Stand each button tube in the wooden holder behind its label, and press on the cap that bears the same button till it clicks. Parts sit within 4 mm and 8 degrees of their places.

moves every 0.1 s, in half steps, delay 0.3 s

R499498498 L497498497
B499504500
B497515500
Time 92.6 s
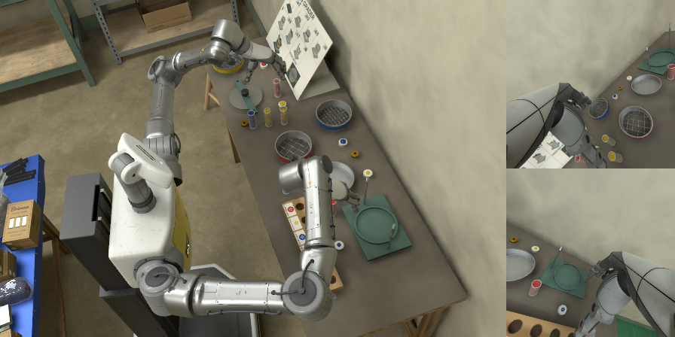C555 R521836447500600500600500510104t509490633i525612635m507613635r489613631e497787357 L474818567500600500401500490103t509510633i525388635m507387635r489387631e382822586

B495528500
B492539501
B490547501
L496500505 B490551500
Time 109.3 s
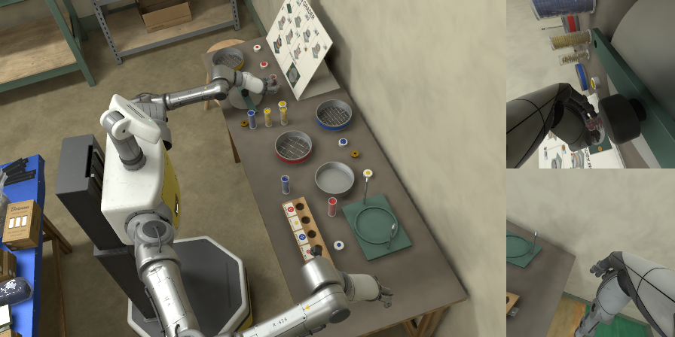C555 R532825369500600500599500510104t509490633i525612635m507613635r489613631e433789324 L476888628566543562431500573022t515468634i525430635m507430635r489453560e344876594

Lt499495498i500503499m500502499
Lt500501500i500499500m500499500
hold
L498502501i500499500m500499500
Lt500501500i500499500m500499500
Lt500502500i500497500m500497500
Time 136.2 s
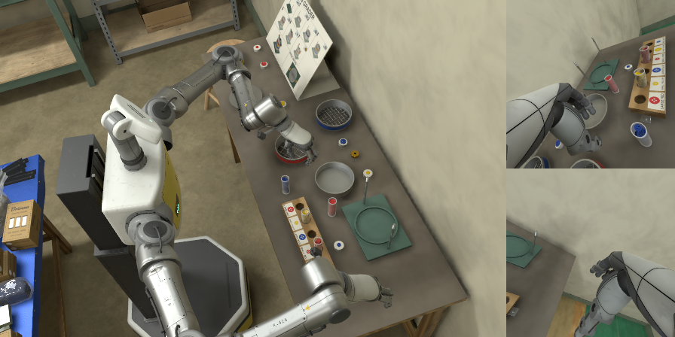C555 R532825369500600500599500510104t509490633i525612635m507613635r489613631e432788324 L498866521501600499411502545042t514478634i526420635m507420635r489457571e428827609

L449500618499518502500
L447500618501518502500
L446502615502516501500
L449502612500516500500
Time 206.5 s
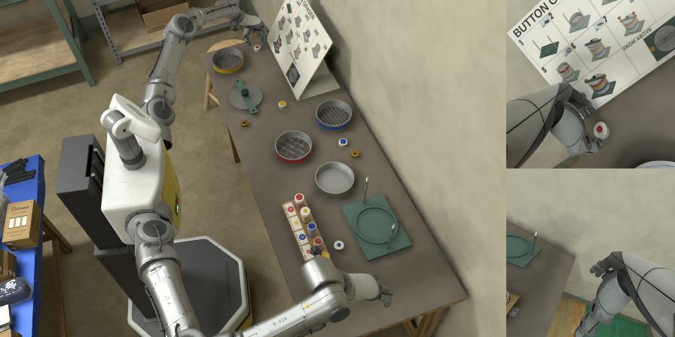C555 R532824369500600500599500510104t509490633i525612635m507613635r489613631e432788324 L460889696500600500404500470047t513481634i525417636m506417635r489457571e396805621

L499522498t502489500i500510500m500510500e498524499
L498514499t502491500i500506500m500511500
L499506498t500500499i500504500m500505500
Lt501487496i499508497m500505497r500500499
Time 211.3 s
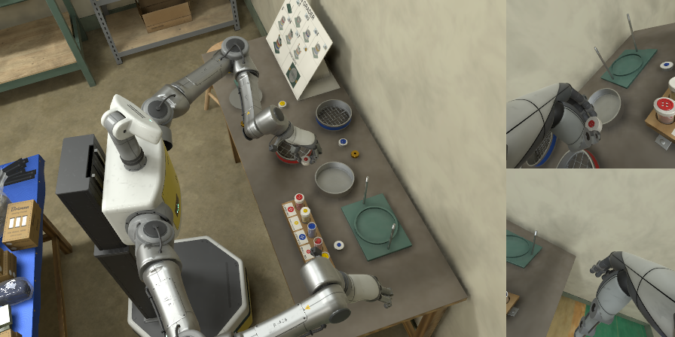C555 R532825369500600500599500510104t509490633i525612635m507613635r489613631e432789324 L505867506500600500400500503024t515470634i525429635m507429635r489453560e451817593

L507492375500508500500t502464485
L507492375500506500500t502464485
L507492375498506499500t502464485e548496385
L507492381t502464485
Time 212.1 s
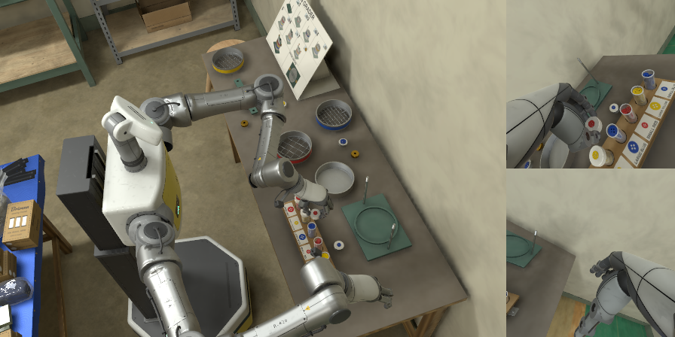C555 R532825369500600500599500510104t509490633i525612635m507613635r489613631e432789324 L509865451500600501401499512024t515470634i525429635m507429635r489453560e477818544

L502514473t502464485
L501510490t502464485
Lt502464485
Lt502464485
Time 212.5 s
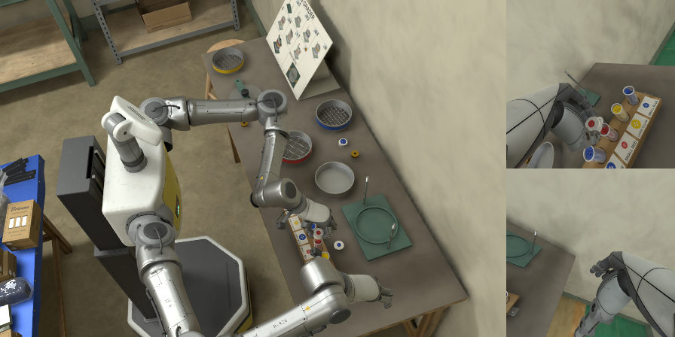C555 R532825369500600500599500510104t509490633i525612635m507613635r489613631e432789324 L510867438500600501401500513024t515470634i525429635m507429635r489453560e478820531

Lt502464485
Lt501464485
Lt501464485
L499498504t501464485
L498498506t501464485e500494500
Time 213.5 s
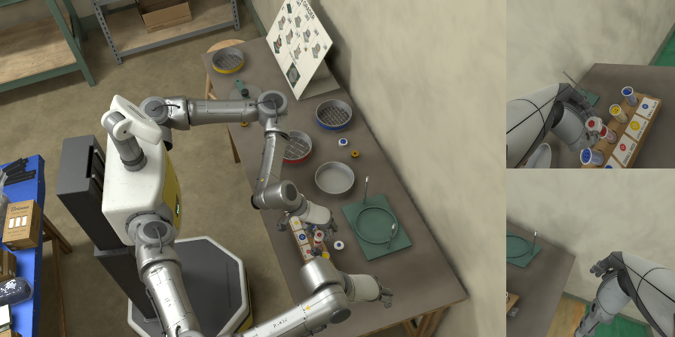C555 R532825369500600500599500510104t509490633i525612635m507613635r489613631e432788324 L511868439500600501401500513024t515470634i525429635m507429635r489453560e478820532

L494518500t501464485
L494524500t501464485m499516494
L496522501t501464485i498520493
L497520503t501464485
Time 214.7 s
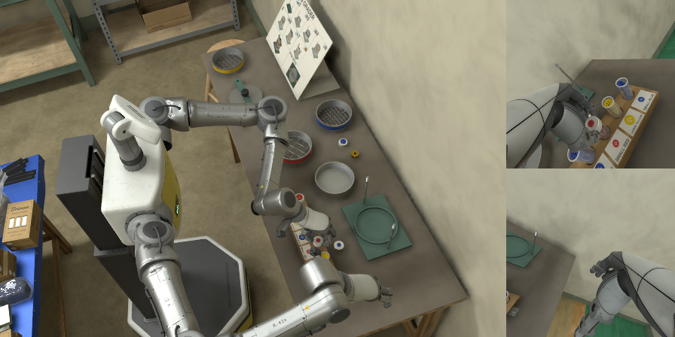C555 R532824369500600500599500510104t509490633i525612635m507613635r489613631e432788324 L510877438501600500401501513023t515469634i527430635m506429634r489453560e477826531

L497468503t501464484
L495470503t501464485
L496484501t501464485
Lt501464485
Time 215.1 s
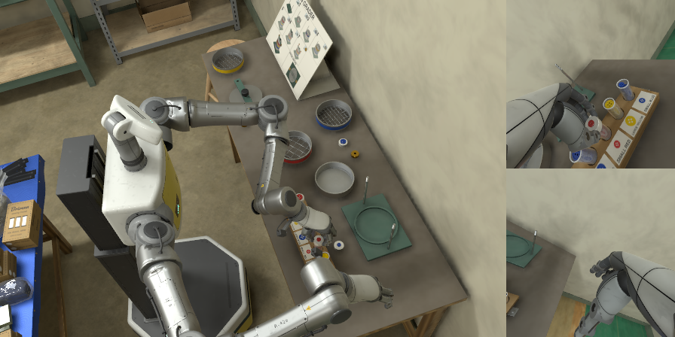C555 R532825369500600500599500510104t509490633i525612635m507613635r489613631e432789324 L510873438500600500401500513023t515469634i527430635m506429635r489453560e478823532

Lt501464485
Lt501464485
L497504503t501464485
L497516503t501464485
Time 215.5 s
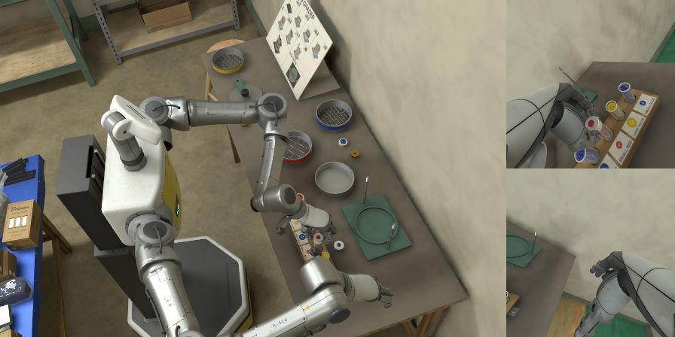C555 R532825369500600500599500510104t509490633i525612635m507613635r489613631e432788324 L510872438500600500401500513023t515469634i527430635m506429635r489453560e478822531

L498522501t501464485
L498518501t501464485
L498510501t500481494i497510497m501509497
Lt500499500i500501500m500501500
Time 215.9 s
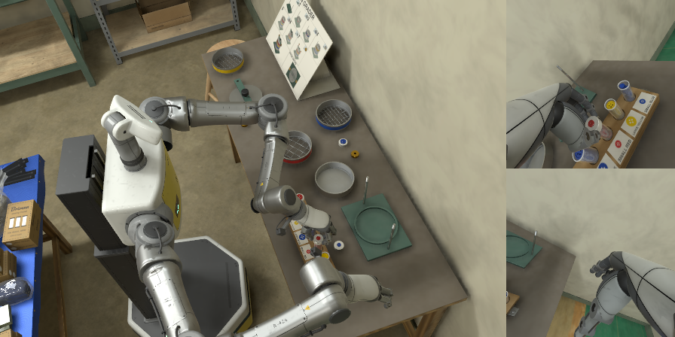C555 R532825369500600500599500510104t509490633i525612635m507613635r489613631e432788324 L510875438500600500401500513023t515469634i527430635m506429635r489453560e477824531

Lt500501500i500499500m500499500
hold
Lt500500499i500499500m500499500
Li500499500m500499500
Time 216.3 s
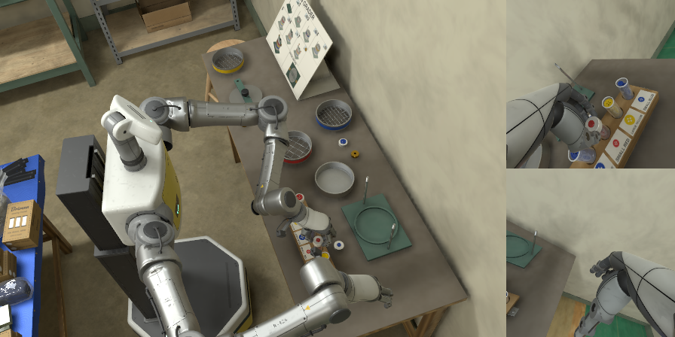C555 R532825369500600500599500510104t509490633i525612635m507613635r489613631e432788324 L510876438500600500401500513027t515472634i527429635m506428635r489453560e477825531

Lt500502500i500497500m500497500
Lt500502500i500496500m500496500
L499490504t499505500i500495500m500495500r500501502
L500478506t499507500i499493500m500493500r500502505
L502466520t499507500m501494500r500501506
L507460540t499504501i499496500m501497500r500501506
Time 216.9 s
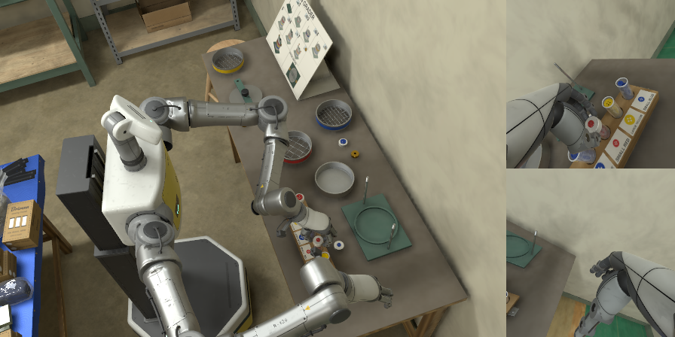C555 R532825369500600500599500510104t509490633i525612635m507613635r489613631e432788324 L510876438500600500401500513033t515474633i528424635m506423635r489453561e477825532

L516468565i499498500r500501505e495480557
L525486591r500501504e488488580
L528500607499502502500r500501503e481494597
L530508614e474500599
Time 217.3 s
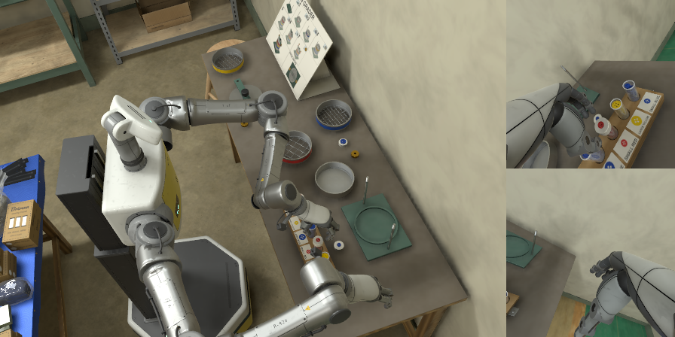C555 R532825369500600500599500510104t509490633i525612635m507613635r489613631e432788324 L511869444501600500401501513047t513481634i526418635m507417635r489455568e477821540

L532510616500502500500e465502600
L531510618
L530514620500502500500
L531514618
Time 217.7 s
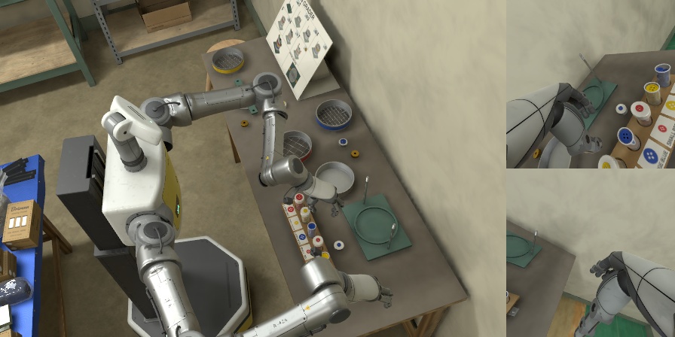C555 R532825369500600500599500510104t509490633i525612635m507613635r489613631e432789324 L518870468500600500401500514047t513481634i526417635m507418635r489457571e471820562

L532512616e451494577
L532512616500502500500
L531512618
L531512618
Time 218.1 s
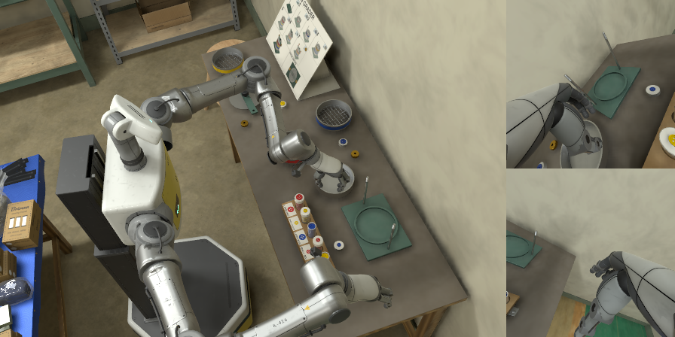C555 R532825369500600500599500510104t509490633i525612635m507613635r489613631e432789324 L525873494500600500401500516047t513481634i526417635m507418635r489457571e460820581

L531512618500500500500e456492547
L531512618500502500500e461488540
L530514616e465492533
L528516609e471494527
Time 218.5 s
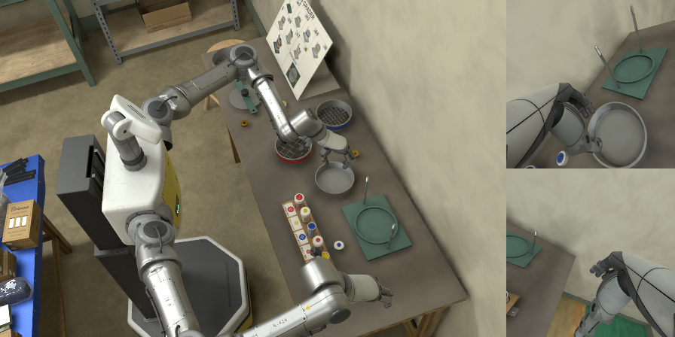C555 R532825369500600500599500510104t509490633i525612635m507613635r489613631e432788324 L533876519500600500401500517047t513481634i526417635m507418635r489457571e449819594

L524520593
L520528573
L512530550501502498500
L505532526
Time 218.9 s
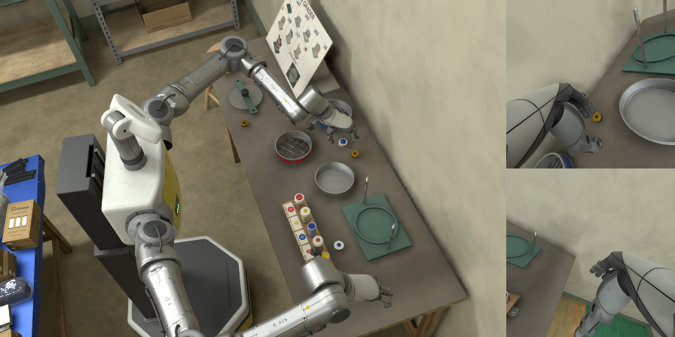C555 R532825369500600500599500510104t509490633i525612635m507613635r489613631e432789324 L539880544499600500402499518047t513481634i526417635m507418635r489457571e442817601

L501522511
hold
hold
hold
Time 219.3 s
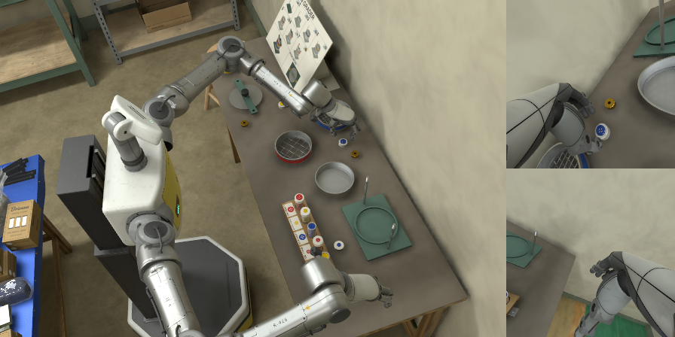C555 R532825369500600500599500510104t509490633i525612635m507613635r489613631e432789324 L542887553500600500402500519047t513481634i526417635m507418635r489457571e441820602

hold
L498500501
hold
L498500499
hold
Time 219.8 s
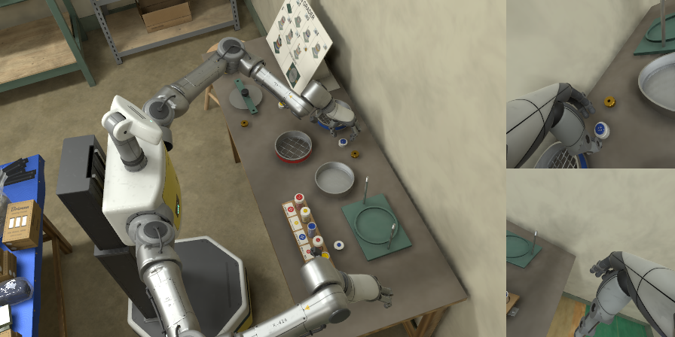C555 R532825369500600500599500510104t509490633i525612635m507613635r489613631e432789324 L542887553500600500402500519047t513481634i526417635m507418635r489457571e441820602

hold
hold
L498512501
L498526501t500497500i500502500m500502500
L498530501t501494500i500505500m500505500
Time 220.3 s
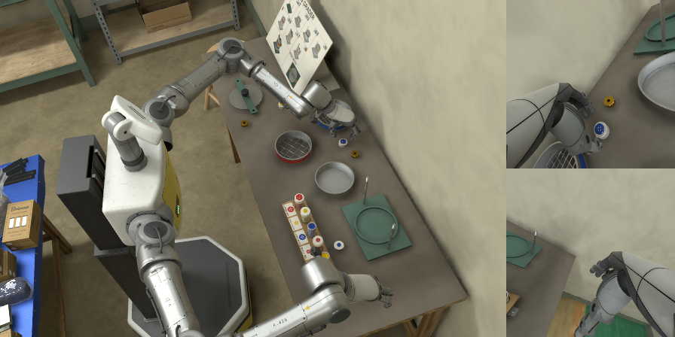C555 R532825369500600500599500510104t509490633i525612635m507613635r489613631e432789324 L542888553500600500402500519047t513481634i526417635m507418635r489457571e441820602

L498528501t501491500i500508500m500508500
L496524501t502490500i500510500m500510500
L496516499t502490500i500511500m500511500
L498508499t501491498i499504499m500504499r500500499
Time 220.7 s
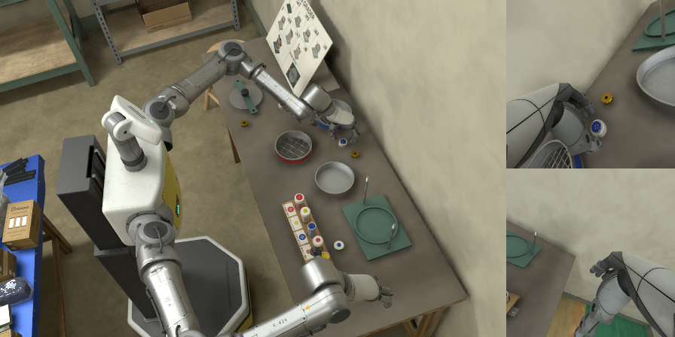C555 R532825369500600500599500510104t509490633i525612635m507613635r489613631e432789324 L542893553500600500402500519040t514477634i526421635m507421635r489457571e441824601

Lt502477492i498509497m499509496r500500497
Lt504464484i497515494m499515492
Lt504463484i498518494m499517492r500500497
Lt504464485i498520494m500518493r500500497
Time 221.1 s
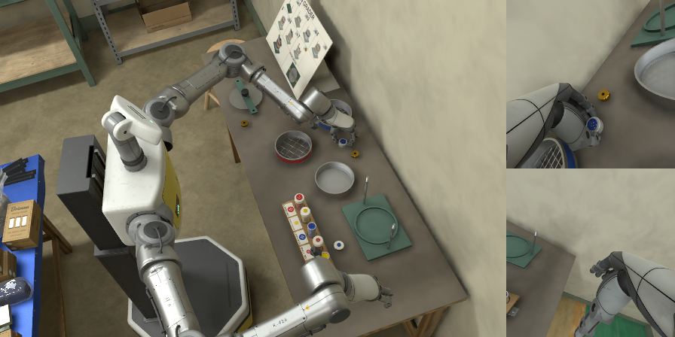C555 R532824369500600500599500510104t509490633i525612635m507613635r489613631e432789324 L542896553500600500402500519027t515471635i526428635m507428635r489457571e441826601

Lt503465485r500500497
Lt503465485r500500497
Lt503465485i496520493r500499497
Lt503465485r500499497
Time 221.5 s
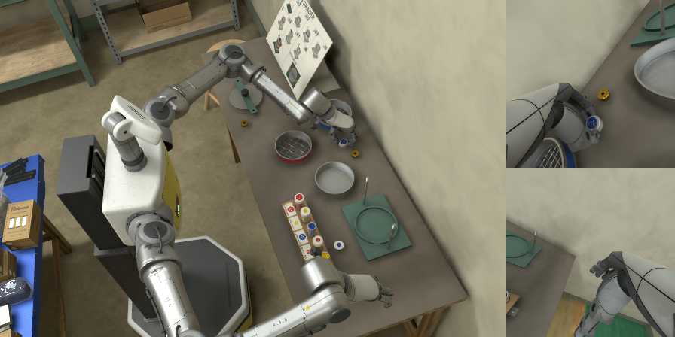C555 R532825369500600500599500510104t509490633i525612635m507613635r489613631e432789324 L542896553500600500402500519024t516468633i527427635m506429634r489457567e441826601

Lt503465485r500499497
L498498501t503465485
L496484499t503465485r500499498
L495466496t503468487i497519494m500515494
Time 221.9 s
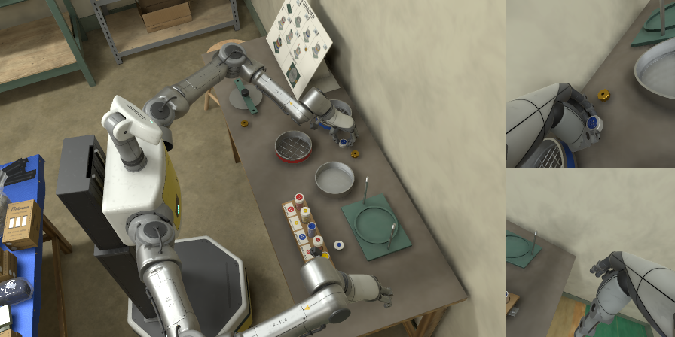C555 R532825369500600500599500510104t509490633i525612635m507613635r489613631e432789324 L542896553500600500402500519024t516468633i526427635m506429635r489456563e441826601

L492446485t501475492i497515496m500512496r500499499
L488436471t501475492r499499499
L479438446499498502500t502473490i497516495m500513495e513472491
L469446422t502469488i497517494m500514494e516478488
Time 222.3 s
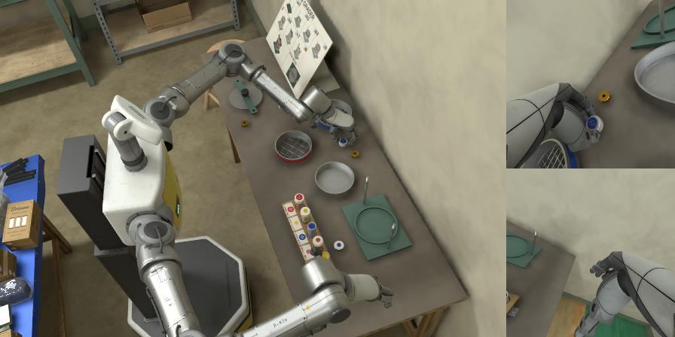C555 R532825369500600500599500510104t509490633i525612635m507613635r489613631e432789324 L542892552500600500402500519024t516468634i526427635m507429635r489455561e441822602

L465462408t502472490i498515495m500512495e525488480
L463476403t502469488i497517495m499514494
L464478399500498500500t503465485i497519494m499515493
L461482400t503464484i497520493m499516492
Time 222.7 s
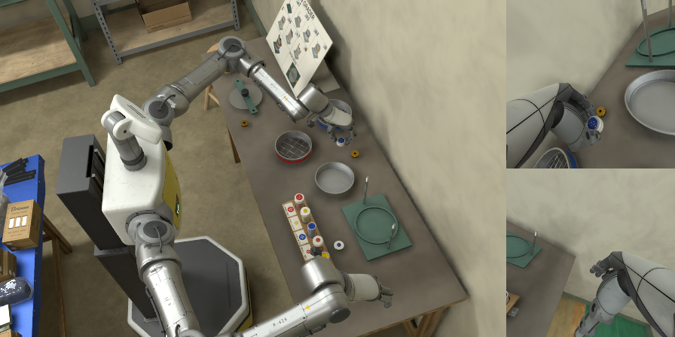C555 R532825369500600500599500510104t509490633i525612635m507613635r489613631e432790324 L537879538500600500402500518024t515469634i526428635m507429635r488454560e444818600

L461482400t503464485m500516493
L461482400500498500500t503464485e544502453
L463482401t503465485e545502447
L461482400t503464485e548502439
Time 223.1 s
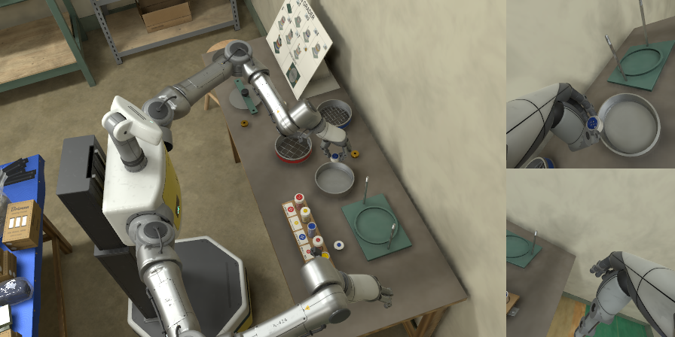C555 R532825369500600500599500510104t509490633i525612635m507613635r489613631e432790324 L529875516500600500401500516024t516468634i526427635m506429635r488454560e452820592

L461480400499500502500t503464485e547502435
L461480402499498502500t503464485e547500429
L461480400t502464485e547496420
L463482403500498500500t502464485e541498420
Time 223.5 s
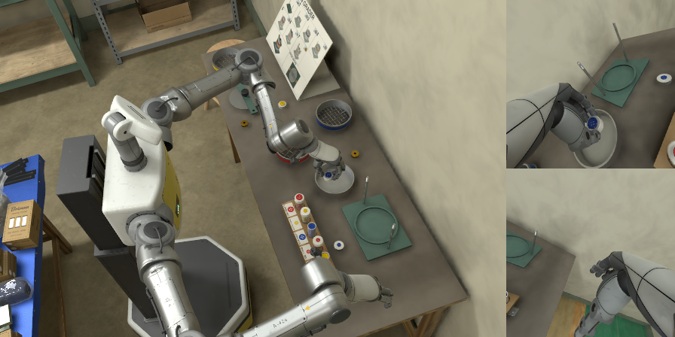C555 R532825369500600500599500510104t509490633i525612635m507613635r489613631e432789324 L521871494500600500401500515024t515469634i527428635m506429635r488454560e462820579

L463482403t502464485e538496415
L463482407t502464485e534496414
L466492419t502464485e526504422
L474496434t502464485e518502432
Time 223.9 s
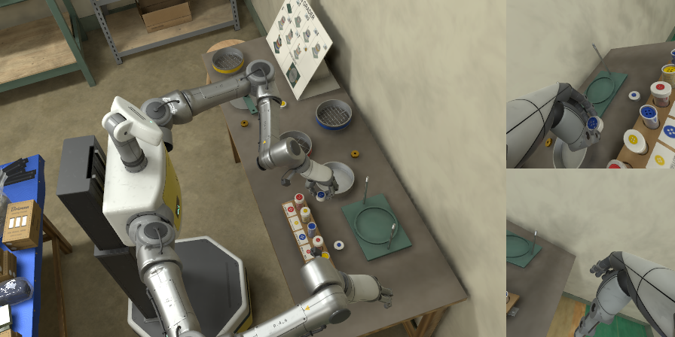C555 R532824369500600500599500510104t509490633i525612635m507613635r489613631e432789324 L513867472500600500401500514024t515469634i527428635m506429635r488454560e471818561

L480504456t502464485e511502455
L487512475t502464485
L493508489498500499500t501471489i497517495m500513495
Lt500475491i497515496m500511496
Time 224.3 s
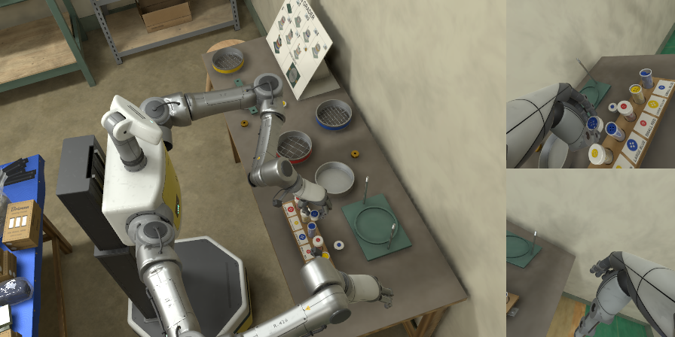C555 R532825369500600500599500510104t509490633i525612635m507613635r489613631e432789324 L507866455500600500401500514024t515469634i527428635m506429635r488454560e476819547

Lt500475491
Lt500475491
Lt500475491i497515495
Lt500475491
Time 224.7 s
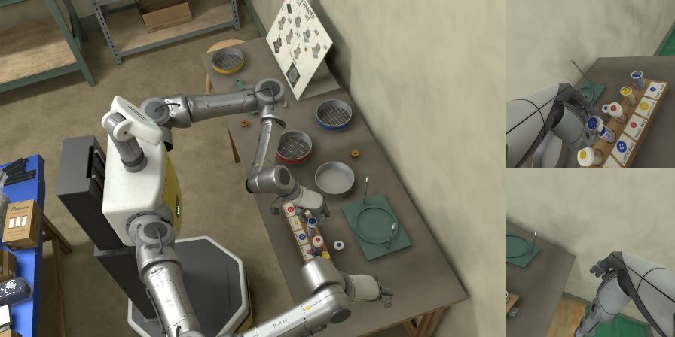C555 R532825369500600500599500510104t509490633i525612635m507613635r489613631e432789324 L506868452500600500401500513024t515469634i526427635m506429635r488454560e476820546

L499496502500498500500t500475491
Lt500475491
Lt500475491
Lt500475492
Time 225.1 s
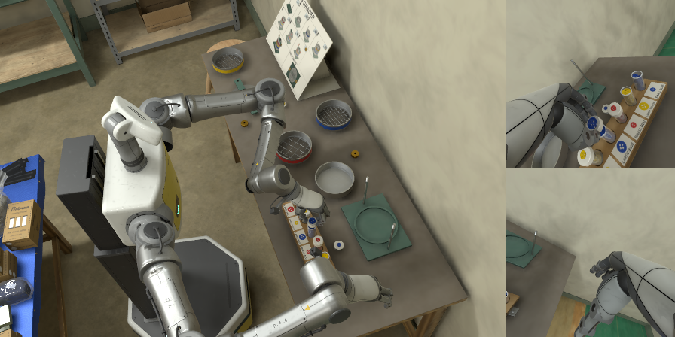C555 R532825369500600500599500510104t509490633i525612635m507613635r489613631e432789324 L506868452500600500401500513024t515469634i526427635m506429635r488454560e476820546

Lt499475492
Lt499475492
L497506503t499474491
L496518505t499474491
L496524505t499474491
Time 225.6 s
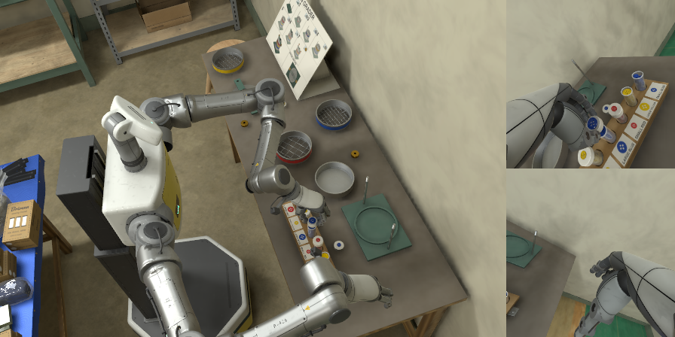C555 R532825369500600500599500510104t509490633i525612635m507613635r489613631e432789324 L506867452500600500401500513024t515469634i526428635m506429635r488454560e476820546

L496522505t499474491
L497520503t499474491
L498518501t499474491
L498518501t499474491
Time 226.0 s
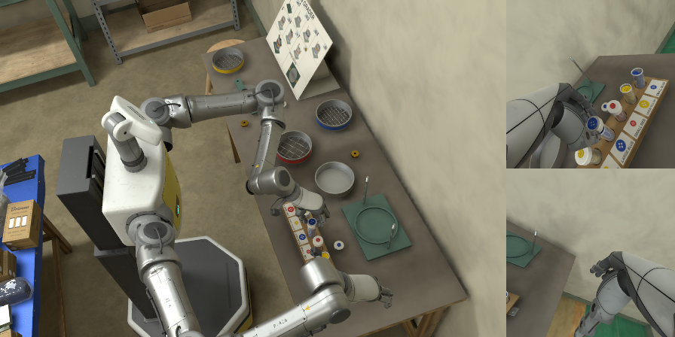C555 R532825369500600500599500510104t509490633i525612635m507613635r489613631e432789324 L506872453500600500401500513024t515469634i526428635m506429635r488454560e476823546

L498520501t499474491
L498518501t499474491
L497516503t499470489i498516495m500512495
L498508501t500467487i497518495m500513495
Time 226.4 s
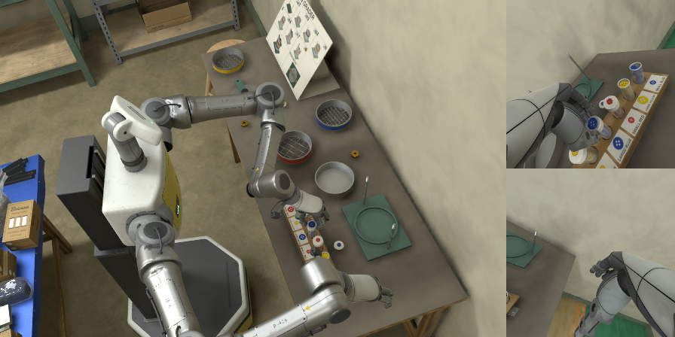C555 R532825369500600500599500510104t509490633i525612635m507613635r489613631e432789324 L506876453500600500401500513024t515469634i526428635m506429635r488454560e475826546

L498494501t501463485i497520494m500515494
L498480501t501464484
L498468501t500467487i497519494m500514495e504474501
L497470503t498475491i497515495m500510496e503478497
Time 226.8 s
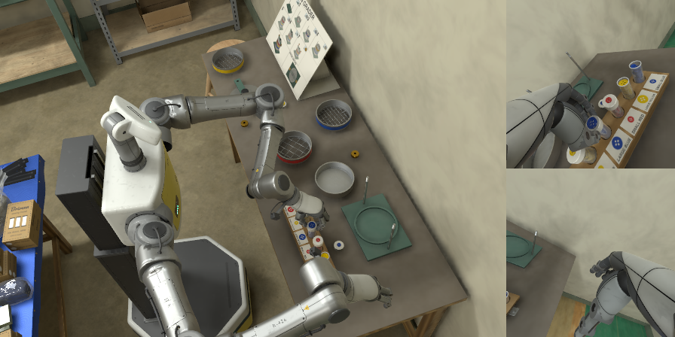C555 R532825369500600500599500510104t509490633i525612635m507613635r489613631e433789324 L506876453500600499401500513024t515469634i526428635m506430634r488454560e475826546

Lt498476491e501492496
L498496501t498475491
Lt498474491
Lt498474491
